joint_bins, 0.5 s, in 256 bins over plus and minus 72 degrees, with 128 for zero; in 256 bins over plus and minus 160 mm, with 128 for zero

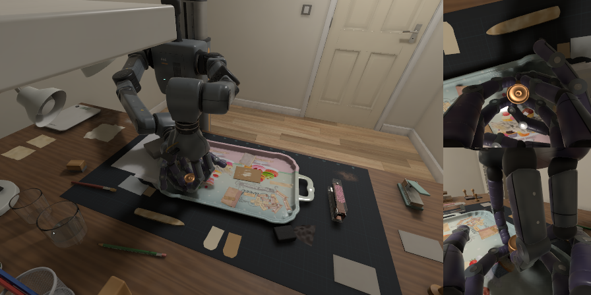R joints 81 -18 -82 35 -115 13 -78, 782 460 45, 62 75 -23, 77 -64 0, 151, tips 22 -99 172, 22 93 174, -22 32 179, -22 -21 172. L joints 90 33 -47 26 -129 107 -115, 787 454 47, 0 -1 -100, -21 -98 1, 7, tips 23 15 173, 22 -12 172, -22 -20 174, -22 23 175. Torso joints 326. Camera 1192 692 506, -76 -27 -59, -35 94 3

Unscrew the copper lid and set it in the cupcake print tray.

128 128 128 128 128 128 128 255 128 128 128 128 129 127 128 128 128 128 128 128 128 128 128 127 127 128 172 0 128 128 128 128 127 128 128 128 128 127 128 127 128
